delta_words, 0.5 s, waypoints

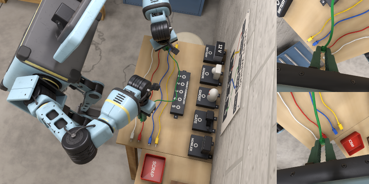R -4 1295 504, 5 98 -21, 82 -15 -55, 12. L 109 1294 850, 18 95 24, -89 26 -37, 12. Base. Camera 1412, -1 90 43, 100 2 0

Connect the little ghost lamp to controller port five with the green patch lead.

R right 117 down 8 away 57 tipaway 20 cw 9 tipright 15 close 11 L right 122 down 8 near 151 tipnear 23 ccw 15 tipright 11 close 11 B500500500
